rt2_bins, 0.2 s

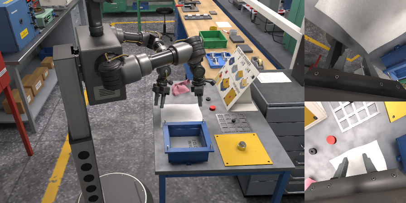R 589 -50 957, 13 -8 -99, -48 -88 0, 44. L 357 29 937, -24 -27 -93, 31 -93 19, 48. Base. Camera -50 -1238 1814, 23 81 -54, 96 -29 -3

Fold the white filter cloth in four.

0 131 136 114 127 127 151 153 135 127 123 150 100 70 150 128 128 128
